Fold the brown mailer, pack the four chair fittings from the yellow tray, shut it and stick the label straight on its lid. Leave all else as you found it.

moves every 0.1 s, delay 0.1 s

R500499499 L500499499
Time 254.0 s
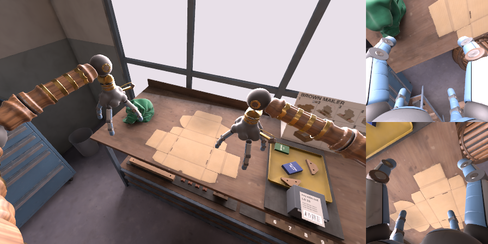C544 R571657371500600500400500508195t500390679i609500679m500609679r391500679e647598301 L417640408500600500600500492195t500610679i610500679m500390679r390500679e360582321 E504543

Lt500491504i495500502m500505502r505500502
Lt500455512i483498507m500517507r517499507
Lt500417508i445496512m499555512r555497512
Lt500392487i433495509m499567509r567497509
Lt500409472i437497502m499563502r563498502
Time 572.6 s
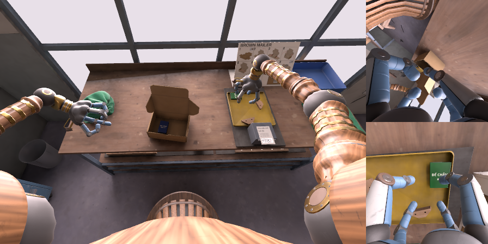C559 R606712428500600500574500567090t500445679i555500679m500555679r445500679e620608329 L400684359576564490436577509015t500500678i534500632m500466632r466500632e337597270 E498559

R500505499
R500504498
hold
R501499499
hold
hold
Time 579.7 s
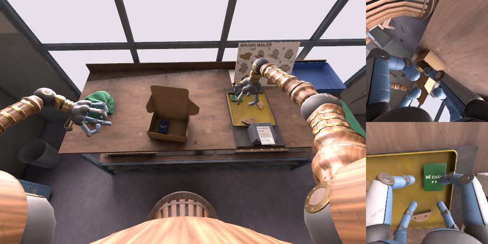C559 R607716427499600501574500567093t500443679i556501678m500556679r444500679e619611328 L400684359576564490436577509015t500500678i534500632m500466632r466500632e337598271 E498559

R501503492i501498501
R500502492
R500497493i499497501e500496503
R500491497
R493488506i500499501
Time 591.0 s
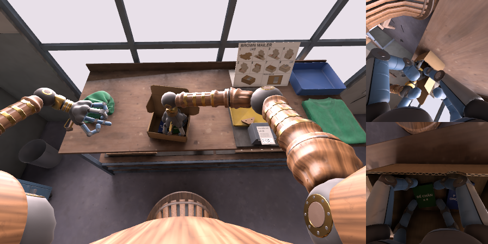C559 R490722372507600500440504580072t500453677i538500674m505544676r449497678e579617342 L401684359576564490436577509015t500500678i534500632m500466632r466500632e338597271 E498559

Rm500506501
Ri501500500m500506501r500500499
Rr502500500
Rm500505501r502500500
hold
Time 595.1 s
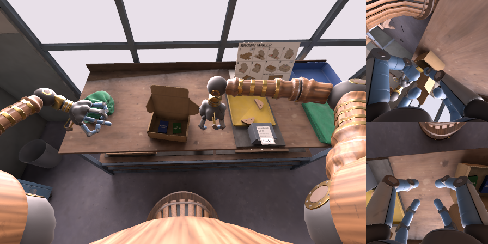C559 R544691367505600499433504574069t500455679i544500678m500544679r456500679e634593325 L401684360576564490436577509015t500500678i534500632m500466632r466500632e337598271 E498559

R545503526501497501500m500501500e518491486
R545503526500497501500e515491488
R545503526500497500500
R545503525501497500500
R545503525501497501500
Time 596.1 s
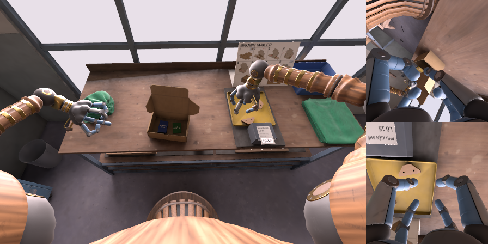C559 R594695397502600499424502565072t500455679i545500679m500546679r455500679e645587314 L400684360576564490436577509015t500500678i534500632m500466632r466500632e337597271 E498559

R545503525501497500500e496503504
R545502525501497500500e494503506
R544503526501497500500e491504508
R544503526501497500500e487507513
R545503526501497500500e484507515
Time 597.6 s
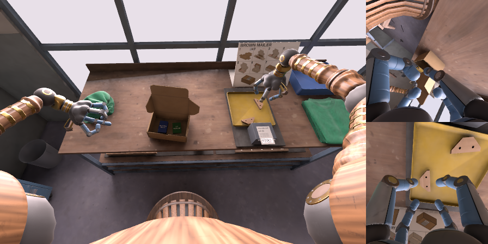C559 R632698420500600500418500557072t500455679i545500679m500546679r455500679e638591321 L400684359576564490436577509015t500500678i534500632m500466632r466500632e337598270 E498559

hold
R500499499
hold
R500507500500499500500
R502519501500497500500
R502529501500496500500
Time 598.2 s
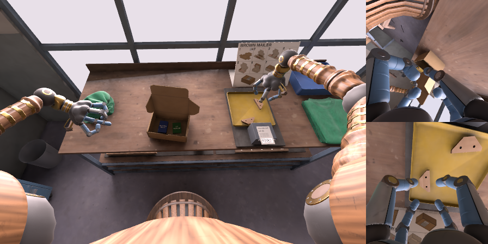C559 R633702420500600500417500555072t500455679i545500679m500546679r455500679e636594322 L400684359576564490436577509015t500500678i534500632m500466632r466500632e337598271 E498559

R503532501500496500500
R502527500501497499500
R501519499
R500514499e487508508
R500513499e486507508
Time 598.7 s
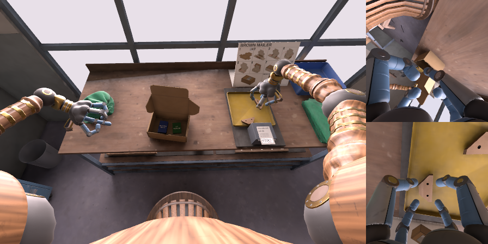C559 R633715421500600500414500552072t500455679i545500679m500546679r455500679e629602324 L400684359576564490436577509015t500500678i534500632m500466632r466500632e337597270 E498559

R501510498
hold
hold
hold
Rt500506500i495500500m500494500r506500500
Rt500512500i489500500m500489500r511500500
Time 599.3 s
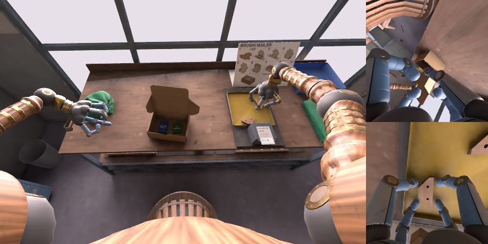C559 R634719421500600500414500552070t500456679i545500679m500545679r456500679e627604326 L400684359576564490436577509015t500500678i534500632m500466632r466500632e337598271 E498559

Rt500513500i488500500m500488500r512500500
Rt500512500i488500500m500488500r512500500
R500501499t500501500i499500500m500494500r506500500
Rt500505497i493500497m499493497r508500496
Rt500511494i485499493m499486493r515500492
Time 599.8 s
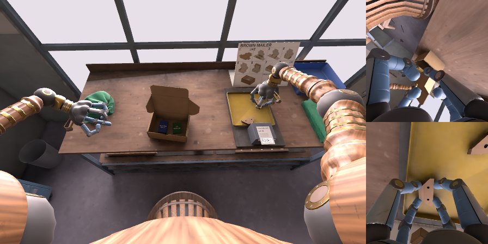C559 R634718421501600501414500552049t500465680i535500679m501534680r465500680e627604326 L400684360576564490436577509015t500500678i534500632m500466632r466500632e337598271 E498559

Rt500517492i479499490m498481490r521500489
Rt500515493i482497491
Ri485494493m494486493r521500490
Ri488492494m492488494
Ri488491495m491489495
hold
Ri488490494m490489495
hold
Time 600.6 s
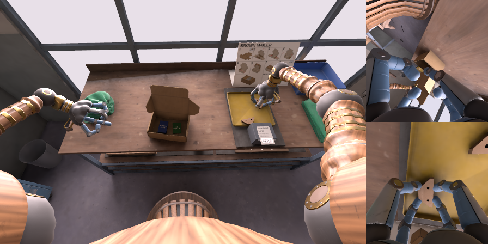C559 R634719421501600500414500552043t500467679i530503677m503530677r465499679e627604326 L400684359576564490436577509015t500500678i534500632m500466632r466500632e337598270 E498559

Ri488489494m489489495
hold
Rt500515493i489488495m489490495r521501490
hold
R500488498i489487495m488490496r522502490
R499467498
R495454495e523473492
R487454488500501501500e524473490
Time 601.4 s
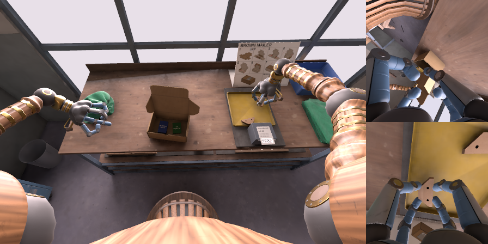C559 R632707420501600501414500552044t500466679i530503677m502530677r465500679e634596322 L400684359576564490436577509015t500500678i534500632m500466632r466500632e337598270 E498559

R477465481499503501500i489487495m487490495r522502489e520479488
R467479475499504501500e516487488
R459490471499504501500e512493489
R457494469499504501500e509497491
R458495469499504501500e507498492
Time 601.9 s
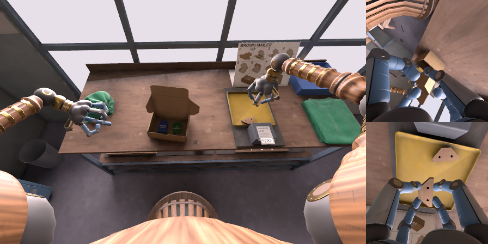C559 R616697409501600501418500557044t500466679i530502677m502530677r465499679e644589315 L400684359576564490436577509015t500500678i534500632m500466632r466500632e337598271 E498559

R459495469499504501500e505499494
R458495469499504501500e502499498
R458495469499504501500
R458495469499504501500
R457496469499503501500
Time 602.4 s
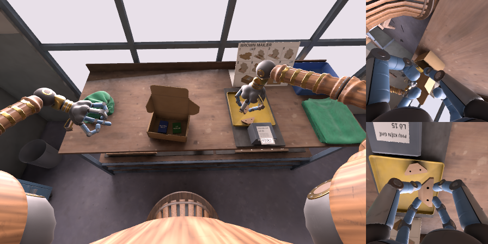C559 R591694391500600501423500564044t500466679i530502677m502530677r465499679e648588311 L400684359576564490436577509015t500500678i534500632m500466632r466500632e337598271 E498559

R458496470499503500500e496501505
R459495470500504500500e494502507
R458495470500504501500e493505507
R458496469499504501500e491507509
R459495470499504500500e489508511
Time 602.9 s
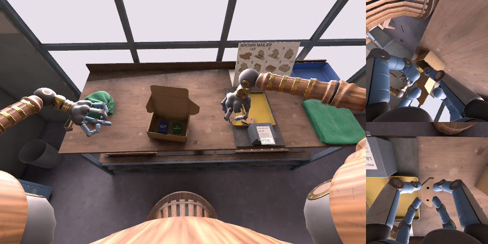C559 R567691375500600501428500569044t500466679i530502677m502530677r465499679e646589313 L400684360576564490436577509015t500500678i534500632m500466632r466500632e337598271 E498559

R459495470499504500500e487509512
R459495470500504501500e485511512
R459496469500504501500e483511514
R459496469499504500500
R459495470499503500500t500516492i490487495m488490495r523502489
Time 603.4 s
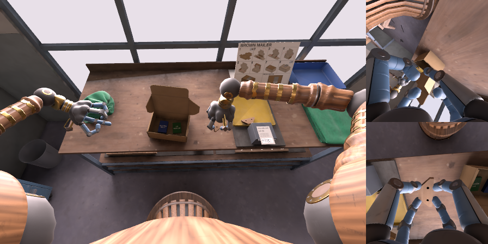C559 R546689360500600501433500575044t500466679i530502677m502530677r465499679e640593318 L400684360576564490436577509015t500500678i534500632m500466632r466500632e337598271 E498559

R459495470500503501500
R459496470500504501500
R457496473500504500500e468515520
R455497479500503500500e462511524
R453499489499502500500
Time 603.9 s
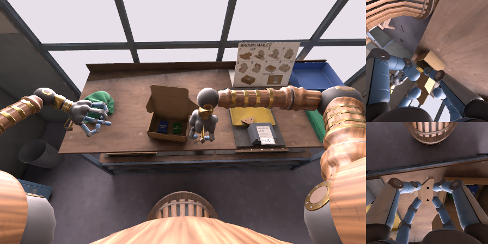C559 R519687344501600501439500579044t500466679i531502677m502530677r465500679e621603331 L400684360576564490436577509015t500500678i534500632m500466632r466500632e337598271 E498559

R452501501
R451502510500501501500
R452503514e453505520
R454503515
R454502517
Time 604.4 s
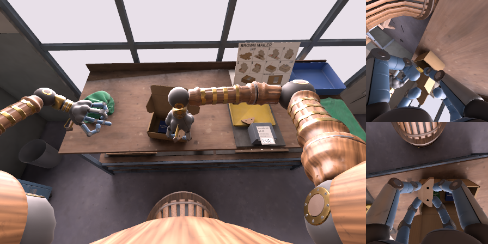C559 R493689349501600500441501581044t500466678i531502677m502530677r465500679e596608342 L401684359576564490436577509015t500500678i534500632m500466632r466500632e338597271 E498559

R454503517
R454503517e452499511
R464502513e463497508
R484500506i491488496m489491496
hold
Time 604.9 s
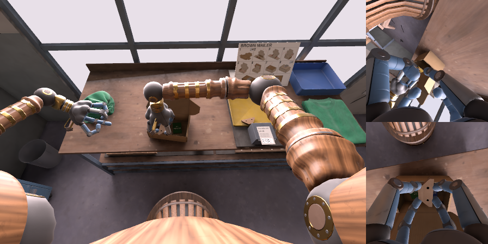C559 R473690357501600499441501581044t500467678i531502677m502530677r465500679e576608347 L401684359576564490436577509015t500500678i534500632m500466632r466500632e338597270 E498559

hold
R502499499
hold
R500501502
R498507512501500502500
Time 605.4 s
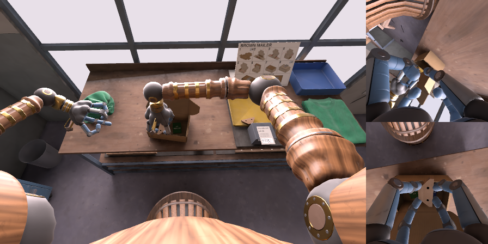C559 R472691357500600500441500580044t500467678i531502677m502531677r465500679e575608347 L401684359576564490436577509015t500500678i534500632m500466632r466500632e338598271 E498559

R497515523501500504500
R497520527500500504500
R497522525501500504500e495508497
R498526518e494509496
R500531512501500502500e493512495
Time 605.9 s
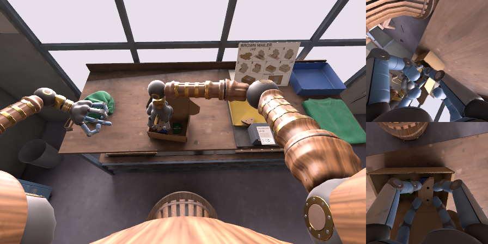C559 R470702370495600501441496580044t500467678i531502677m502531677r465500679e574613345 L401684359576564490436577509015t500500678i534500632m500466632r466500632e338597270 E498559

R501532510
R502529511
R502520506
R502510502
R501506499
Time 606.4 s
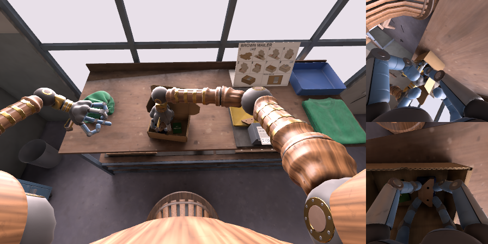C559 R470716375494600501441496580044t500467678i531502677m502531677r465500679e571618342 L401684359576564490436577509015t500500678i534500632m500466632r466500632e338597270 E498559

R501506499
R501504499r524501488
hold
hold
R501499499
hold
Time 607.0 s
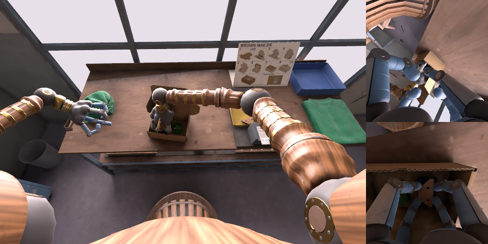C559 R470717375494600501441495580044t500467678i531503677m502531677r466500678e571619342 L401684360576564490436577509015t500500678i534500632m500466632r466500632e338598271 E498559

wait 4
R501499499
hold
Rt500511495i494493497m495494497r517501492
Rt500503499i498498499m498498499r505500498
Rt500499500i501500500m500501500r499500500
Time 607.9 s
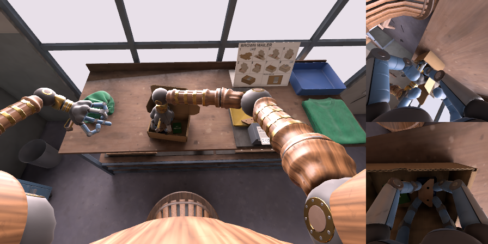C559 R470717375493600501441495580045t500467678i531503677m503531677r466500678e571619342 L401684359576564490436577509015t500500678i534500632m500466632r466500632e338597270 E498559

Rt500499500m499501500r499500500
Rt500498500i502499500m499502500r498500500
Rt500498500i503499500m499503500r498500500
Rt500496500i504499500m498504500r496500500
Rt500496500m499503500
